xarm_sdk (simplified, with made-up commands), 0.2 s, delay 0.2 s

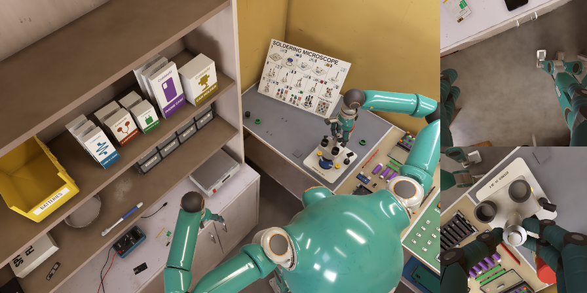R 380 -235 229, 0 2 -100, 99 -16 -1, 18, tips 0 -18 145, 12 18 146, -12 15 146. L 223 421 204, 0 0 -100, 0 -100 0, 126, tips 0 75 145, 12 -74 147, -12 -74 147. Base. Camera -198 390 1350, 54 -11 -84, -33 -94 -9
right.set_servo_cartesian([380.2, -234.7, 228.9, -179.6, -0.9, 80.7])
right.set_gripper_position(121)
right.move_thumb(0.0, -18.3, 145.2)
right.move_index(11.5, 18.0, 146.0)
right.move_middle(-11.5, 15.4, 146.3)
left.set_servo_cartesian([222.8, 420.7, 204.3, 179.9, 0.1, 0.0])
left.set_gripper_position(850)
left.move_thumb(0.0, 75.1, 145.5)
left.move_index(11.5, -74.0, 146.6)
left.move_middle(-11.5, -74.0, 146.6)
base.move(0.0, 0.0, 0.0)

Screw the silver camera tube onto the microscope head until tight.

right.set_servo_cartesian([381.4, -233.2, 228.7, -179.1, 0.0, 27.7])
right.set_gripper_position(22)
right.move_thumb(0.0, 2.7, 135.2)
right.move_index(11.5, 2.0, 140.0)
right.move_middle(-11.5, 1.4, 140.2)
left.set_servo_cartesian([223.1, 420.8, 204.3, 179.9, 0.1, 0.0])
